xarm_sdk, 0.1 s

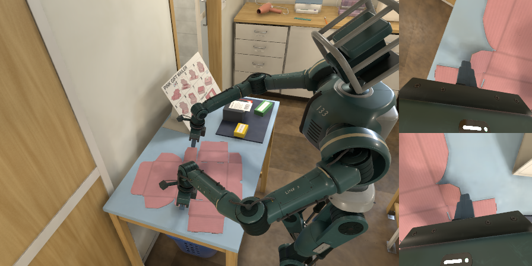R 611 -158 51, 20 0 -98, 8 -100 1, 0. L 579 200 50, 20 5 -98, 9 -100 -3, 0. Base. Camera 317 850 1019, 19 -74 -65, -98 -20 -6
right.set_servo_cartesian([611.1, -157.5, 50.8, 179.2, -11.5, 4.8])
right.set_gripper_position(0)
left.set_servo_cartesian([578.6, 200.2, 50.2, -178.3, -11.8, 5.1])
left.set_gripper_position(0)
base.move(0.0, 0.0, 0.0)

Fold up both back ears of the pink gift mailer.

right.set_servo_cartesian([611.1, -154.1, 53.8, 181.7, -11.7, 4.8])
left.set_servo_cartesian([578.6, 196.8, 52.2, -180.8, -11.6, 5.1])
